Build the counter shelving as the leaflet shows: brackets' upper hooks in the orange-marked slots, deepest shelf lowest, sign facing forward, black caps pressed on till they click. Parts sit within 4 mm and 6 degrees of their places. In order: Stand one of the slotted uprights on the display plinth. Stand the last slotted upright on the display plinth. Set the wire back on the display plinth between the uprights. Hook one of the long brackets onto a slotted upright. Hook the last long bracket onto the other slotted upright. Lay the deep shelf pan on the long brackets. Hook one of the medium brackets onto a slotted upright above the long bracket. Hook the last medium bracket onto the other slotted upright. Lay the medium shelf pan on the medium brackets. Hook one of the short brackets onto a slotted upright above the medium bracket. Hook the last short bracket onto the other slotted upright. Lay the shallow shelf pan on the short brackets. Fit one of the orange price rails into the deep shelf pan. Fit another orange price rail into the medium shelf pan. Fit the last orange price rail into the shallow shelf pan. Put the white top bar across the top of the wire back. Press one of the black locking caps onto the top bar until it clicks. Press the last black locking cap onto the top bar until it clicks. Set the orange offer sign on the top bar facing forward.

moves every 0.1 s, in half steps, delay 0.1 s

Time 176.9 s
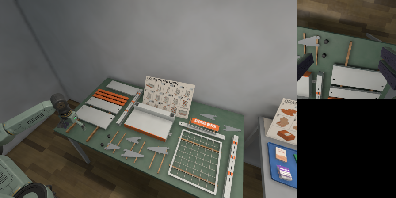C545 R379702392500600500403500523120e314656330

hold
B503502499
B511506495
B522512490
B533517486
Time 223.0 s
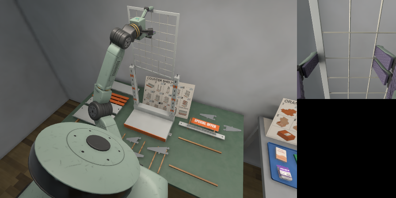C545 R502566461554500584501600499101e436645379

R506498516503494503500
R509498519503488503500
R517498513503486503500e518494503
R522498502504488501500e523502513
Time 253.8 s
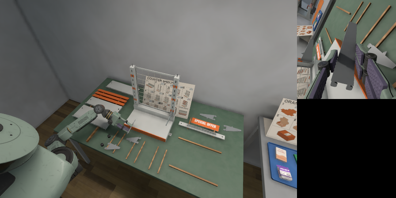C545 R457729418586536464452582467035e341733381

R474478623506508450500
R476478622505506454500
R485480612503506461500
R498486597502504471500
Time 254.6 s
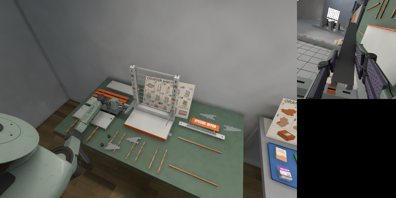C545 R453724454591500459488595472035e364733396

hold
hold
R503498503498500499500
R505498505498498499500
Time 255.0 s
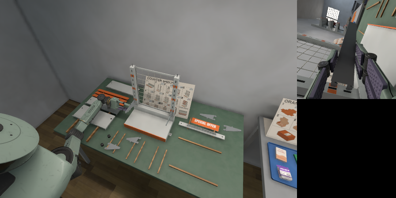C545 R453724454591500459487595472035e364733396

R504498507
R506498510
R506498514
R506500514
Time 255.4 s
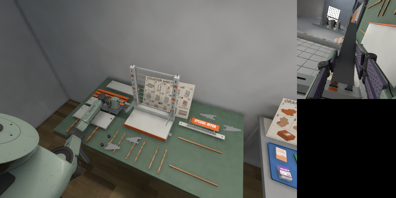C545 R455723456591500460488595472035e366732397

hold
R501500502
hold
hold
R506500510
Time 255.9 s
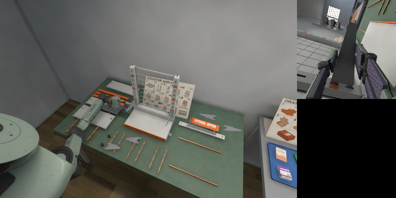C545 R455723457592500460488595472035e367731398

R507500519
R506500514
R503504505
R501510502
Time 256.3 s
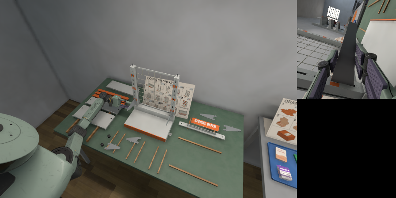C545 R456723460591500459488595472035e369729400

R501514502
R502516501
R500514500
R500510500500500500500
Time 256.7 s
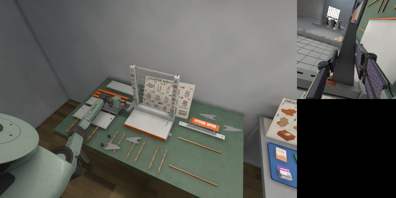C545 R456726460591500460488595472035e369731399

hold
hold
R501500498
R499500496500500500511
hold
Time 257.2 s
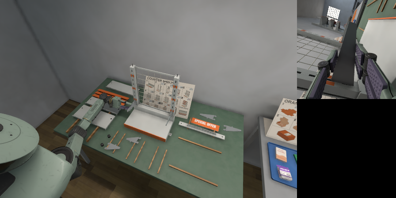C545 R456727459591500459488595472037e369731399

hold
hold
R496500501
R477500506
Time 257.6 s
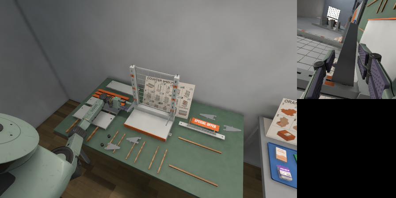C545 R456727459591500459488595472046e369731399

R459498513
R453498518
R463500514
R477502508
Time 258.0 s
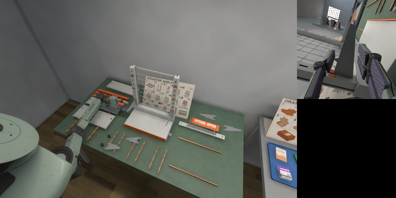C545 R447726462591500459488595472046e368729400

hold
R500500500
hold
R498500499499498502475
R485504496500494508500e468500487
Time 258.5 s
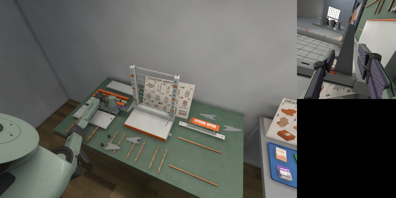C545 R446726462592500460488595472046e367729400

R467508491500490516500
R446512485496482528500
R429518480495476538500
R406522473495468548500
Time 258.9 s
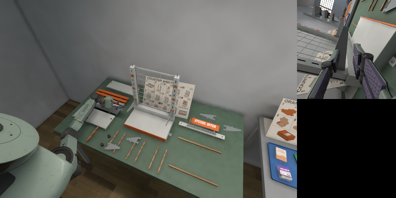C545 R436729460594517471474591468021e352729391

R390526469493464554500
R381528466493458556500
R379528466494456557500e393446408
R377528465497452555500
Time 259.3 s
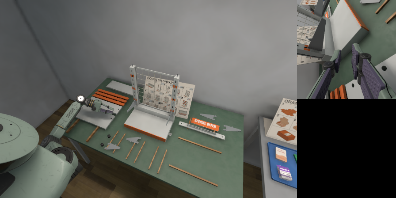C545 R412735453585552497453574453021e328723373

R377528465497450553500
R379528466499448549500
R378526468502446546500
R384524467505448543500
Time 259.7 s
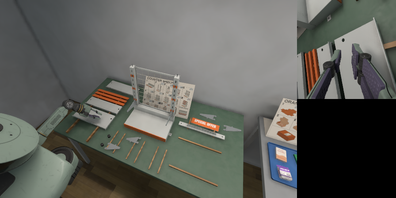C545 R386741446557579525451556433021e313710351

R398520471504454538500
R417518477504460530500
R435514482504468524500
R450510486503476518500
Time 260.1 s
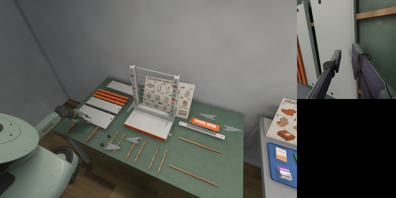C545 R368745441528587541461549422021e308702337

R465506490501484513500
R483504495500492508500
hold
hold
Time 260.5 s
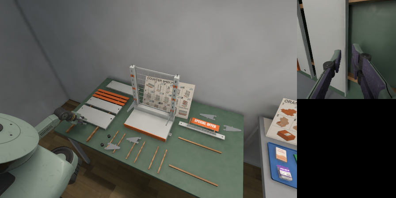C545 R364745439519588543464547420021e307699335

R500500500
R500502500
R504518507
R508534515501500498500
R509536519
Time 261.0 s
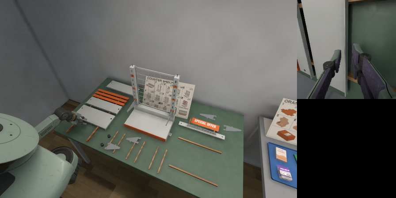C545 R364748440519588543464547419021e307701336

R506532516
R505526512
R506522510
R504514507
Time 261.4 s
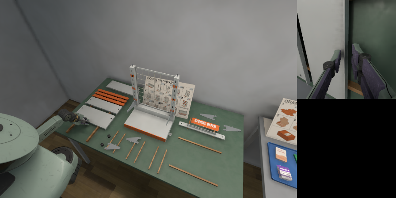C545 R365754443520588543464547420021e308704339

hold
hold
R501500498500500500479
hold
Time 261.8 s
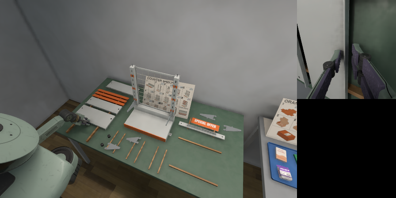C545 R366755444520588543464547420021e308704339

R500500500
hold
hold
hold
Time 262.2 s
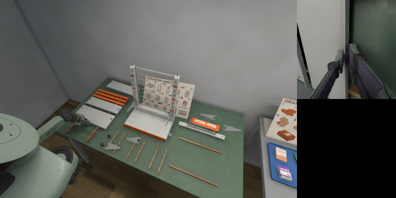C545 R366755444520588543464547420009e308704340

hold
hold
R500498500500500500500
R501488502493500504500
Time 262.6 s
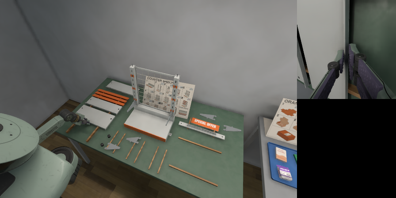C545 R366755444519588542464547419008e309704340

R502476507483500508500
R504458509476500512500
R503448511471500515500
R506444514467500516500
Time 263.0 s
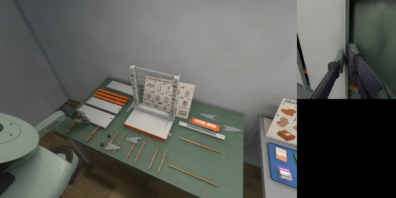C545 R366750445513595528461531413008e311692353

R509448519467500516500
R510450524467500516500
R509450526467500516500
R513452529467500516500
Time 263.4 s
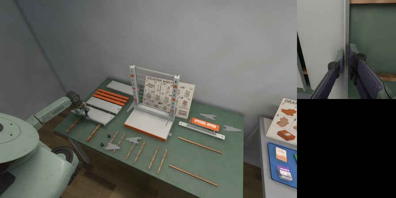C545 R368740449502600502459503409008e321680373

R515454529468500516500
R513452529471500515500e577450574
R510444524478500512500e570446555
R506428514490500507500
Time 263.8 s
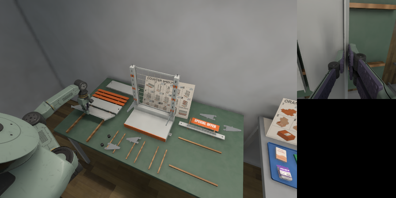C545 R371730455492597478460476411007e337670389

R501422504
R498430499
R498448499
R500474500
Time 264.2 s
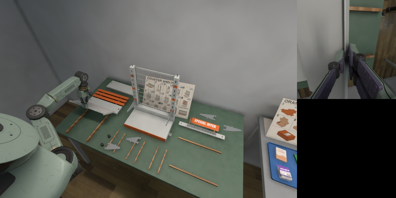C545 R371716456489596475461473412007e340663389

R502490501
hold
hold
B501500500
B509500500
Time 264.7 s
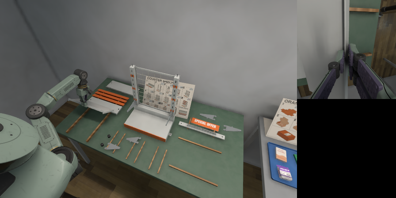C545 R371714456489596475461473412007e341663389

B523499500
B539499500
B551499500
B557500500
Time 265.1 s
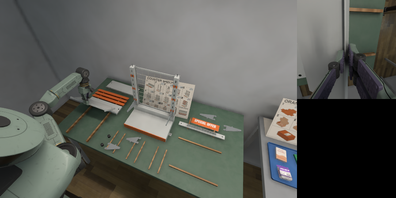C545 R376714466489596476461473412007e347663402

B556500500
B550500500
B538499500
B523500500
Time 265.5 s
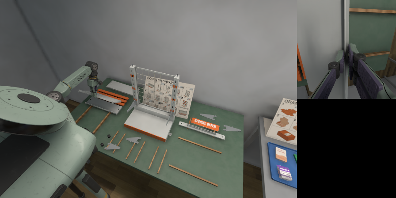C545 R386714487489596475461473412007e356663421

hold
hold
hold
hold
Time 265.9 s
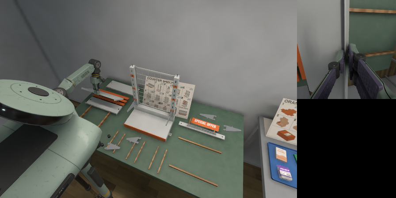C545 R387714490489596475461473412007e356663423

hold
hold
hold
R499480481502500499500
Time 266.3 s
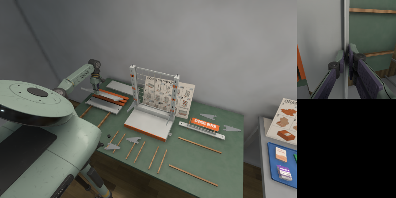C545 R387714490489596475461473412007e357663423

R499462458503500497500
R503440430505500495500
R510430413505500495500
R525428403504500495500
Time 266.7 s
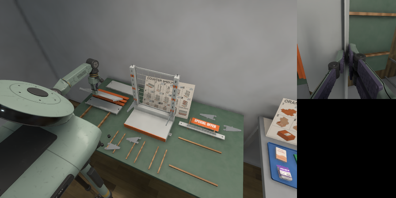C545 R387706480491597478460476411007e349657412

R541430397502500494500e470474444
R563440401501500496500e481490465
R582452407e493500490
R599466420
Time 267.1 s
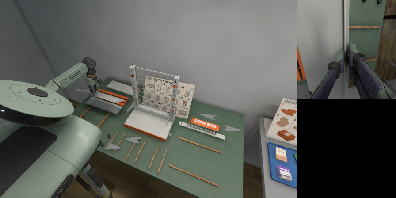C545 R397693459493598480460479411007e345653404

R611478431e525490528
R620486442e542486543
R624490450498498499500e555478549
R630492458e569468549
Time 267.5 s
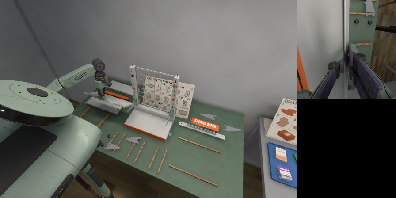C545 R420689445493598479460478411007e353649412

R631494464e578484562
R632496467e588498571
R633496469501500498500e597500569
R634498473500500500500e610510568
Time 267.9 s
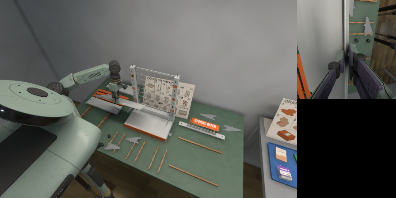C545 R447688437492597478461477411007e371647425

R634498475e616508560
R631500477e617498543
R628498480501500498500e620512540
R621500484e617520535
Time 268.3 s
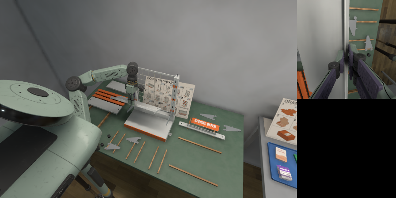C545 R474688432491597478461476411007e396648435

R600508491501500498500e596516521
R563516505e559510510
R531522517501500498500e529512506
R509516519e507508504
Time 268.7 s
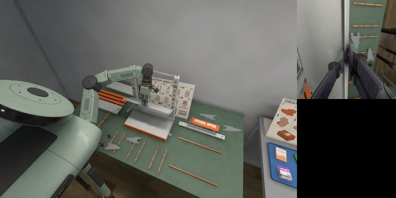C545 R492691431490597477461475411007e410652439

Re502502501
hold
hold
hold
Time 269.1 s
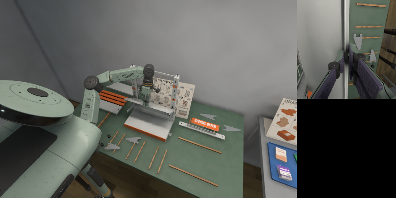C545 R492693433491597477461475411007e410652439

hold
hold
R498496499
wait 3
R499504496
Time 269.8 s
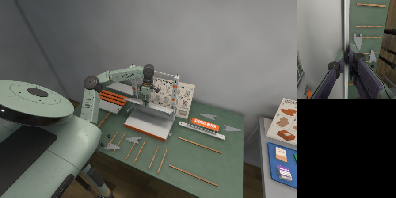C545 R492692433491597477461475411007e410652439

R498510493502502499500
R498516493505502497500
R498520493509500496500
R495526488514500494500
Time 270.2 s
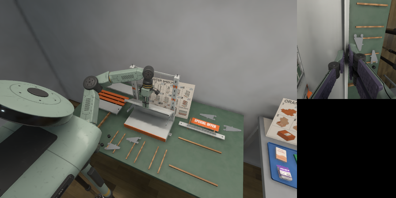C545 R492696432492598480460478411007e408653439

R492532483521500491500
R489534480526500489500e465506500
R489534478531500486500e465518505
R491536479533500484500e466514501
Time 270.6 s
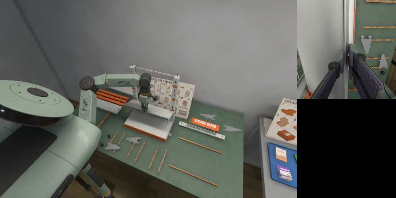C545 R490704428500600497459498409007e401654439

R491540481533500484500e472518503
R492538485530500488500e481524507
R495536488529500487500
R496532491526502489500
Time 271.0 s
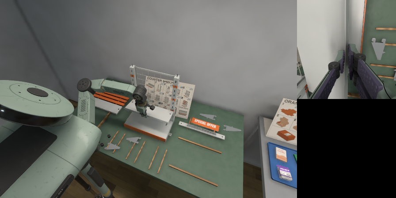C545 R488713424510597520461522411007e397658440

R496528493524502490500
R497526495521500491500e497506503
R499518498517500492500e502518507
R500512500512500495500e504522509
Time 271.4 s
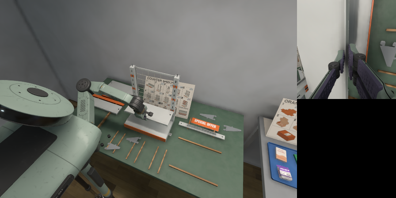C545 R488719423516593534462537415007e396659440

R501504502e502518509
R501500502e505514505
R501500502502500499500e499506502
Re498500499
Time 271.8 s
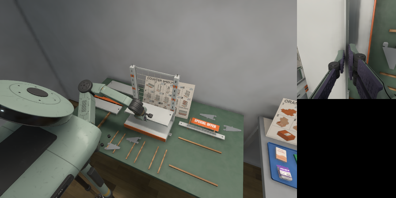C545 R488719423517592536463539416007e397663442

hold
R501500502501500498515
hold
hold
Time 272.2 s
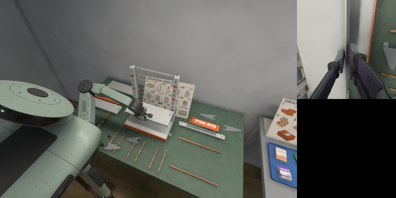C545 R488719424517592536463540416014e396663441

hold
R498498499
R496480493
R492462485
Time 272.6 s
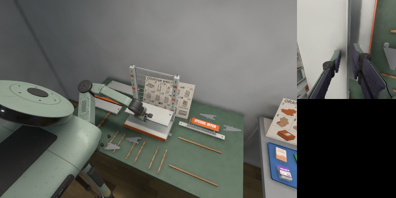C545 R488718423517592536463540416022e396662441

R493456481
R494462486
R496478493
R499492498
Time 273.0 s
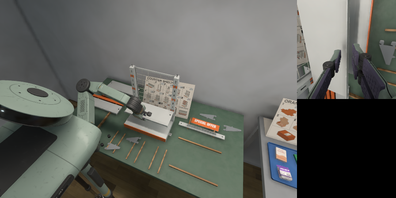C545 R486710420518592536463540416022e395658440

hold
hold
R500484500499500502535
R500466500
R500462500
